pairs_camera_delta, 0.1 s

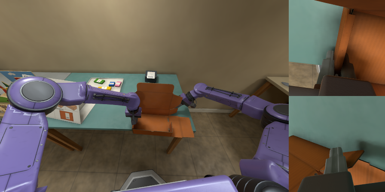R 225 83 723, -63 57 52, 77 45 45, 0. L -65 166 662, 0 69 72, 100 6 -6, 14. Base. Camera 638, 0 -69 -72

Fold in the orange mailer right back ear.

R: position x=+15 y=+27 z=-20 rotation rx=+7.1 ry=+3.7 rz=+6.5 grip=+1 | L: position x=+0 y=+1 z=+1 rotation rx=+0.2 ry=-0.1 rz=+0.1 grip=-5 | base forward=+0 left=+0 turn_left=+0.0
